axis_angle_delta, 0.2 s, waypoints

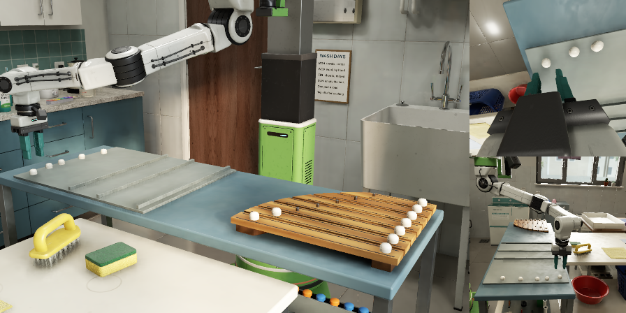R 768 -433 75, -1 0 -100, -100 1 1, 33. Base. Camera 1669 876 470, -81 -52 -27, -54 84 0

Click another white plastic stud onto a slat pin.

position: 0.2 -0.8 -1.6; rotation: -0.21 -0.98 0.00 0.7
base: 0.0 0.0 0.0
